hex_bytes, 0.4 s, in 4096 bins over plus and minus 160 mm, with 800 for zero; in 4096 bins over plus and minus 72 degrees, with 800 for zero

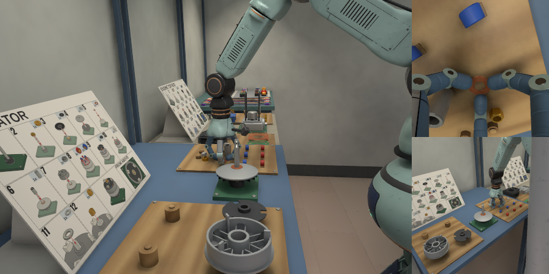R 39 343 902, 0 100 0, -94 0 -35, 23, tips 0 -21 133, 16 9 133, -16 10 133. Base. Camera 342, -1 27 96, 100 4 0

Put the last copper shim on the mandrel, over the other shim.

800800800800800800F2080080B7E67DE7E57D281D7E27DA800800800
